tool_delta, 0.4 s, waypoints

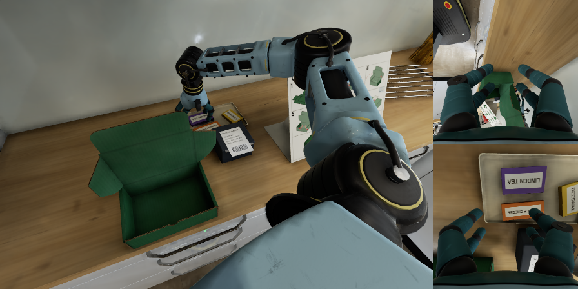R -77 477 526, -5 99 14, 92 -1 39, 75, tips 19 -46 131, 19 45 131, -19 45 131, -19 -45 131. L -411 399 36, 21 84 49, -66 -25 71, 39, tips 18 28 131, 19 -27 131, -19 -27 131, -19 27 131. Base. Head -44 50. Camera 568, 0 77 64, 100 0 0

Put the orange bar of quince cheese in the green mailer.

R499517500500496497514t500493500i500507500m500507500r500492500 L500500500500500500501t500499499i500500500m500500500r500500500 B500500500 E501500
